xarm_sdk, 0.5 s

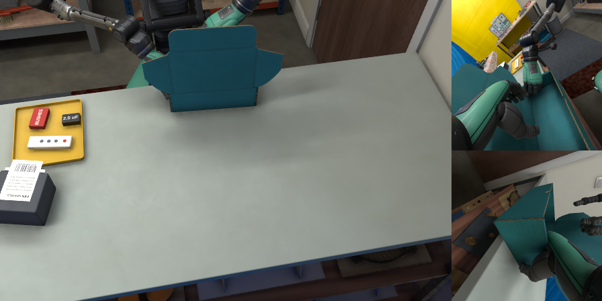R 540 -73 823, 62 -6 -78, 10 100 0, 6, tips 15 33 124, 21 54 126, 4 55 125, -13 56 121, -28 54 109. L 518 69 957, 9 -5 -100, -8 100 -6, 66, tips 15 -6 125, 21 -87 126, 4 -87 126, -13 -88 122, -27 -89 109. Base. Camera 1480 -146 1885, -55 14 -82, 23 97 1
right.set_servo_cartesian([539.9, -73.2, 823.3, 179.8, 38.6, 174.4])
right.set_gripper_position(56)
right.move_thumb(15.2, 33.3, 123.9)
right.move_index(21.2, 54.3, 125.9)
right.move_middle(4.2, 54.9, 125.1)
right.move_ring(-12.8, 56.3, 121.4)
right.move_little(-27.8, 53.8, 109.4)
left.set_servo_cartesian([517.7, 69.1, 957.3, -176.8, 4.7, -175.3])
left.set_gripper_position(587)
left.move_thumb(15.1, -5.9, 124.7)
left.move_index(20.9, -87.3, 125.7)
left.move_middle(3.9, -87.2, 125.7)
left.move_ring(-12.8, -88.0, 121.6)
left.move_little(-27.3, -88.9, 109.3)
base.move(0.0, 0.0, 0.0)

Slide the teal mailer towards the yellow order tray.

right.set_servo_cartesian([541.5, -76.3, 814.8, 180.4, 39.2, 174.5])
right.set_gripper_position(0)
right.move_thumb(19.3, 68.1, 106.6)
right.move_index(19.2, 34.5, 115.5)
right.move_middle(4.7, 42.0, 120.0)
right.move_ring(-11.7, 52.3, 119.8)
right.move_little(-27.2, 51.9, 108.5)
left.set_servo_cartesian([536.3, 52.9, 1007.6, -165.6, 7.6, -155.6])
left.set_gripper_position(588)
left.move_thumb(15.2, -6.6, 124.7)
left.move_index(21.2, -87.9, 125.5)
left.move_middle(3.9, -86.9, 125.8)
left.move_ring(-12.8, -87.7, 121.6)
left.move_little(-27.6, -89.9, 109.3)
base.move(-0.1, 0.0, 0.0)
